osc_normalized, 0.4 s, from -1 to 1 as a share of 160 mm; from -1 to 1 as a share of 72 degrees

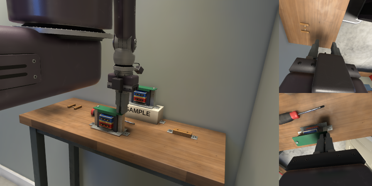R 395 -95 92, -1 -1 -100, -1 -100 1, 8. L 381 213 148, -1 0 -100, -100 0 1, 43. Base. Camera -141 -394 323, 88 39 -27, 42 -90 7

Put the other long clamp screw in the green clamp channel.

[0.000, 0.000, -0.003, 0.000, 0.001, -0.173, 1.00, 0.000, 0.000, 0.000, 0.000, 0.000, 0.000, 0.09, 0.000, 0.000, 0.000]
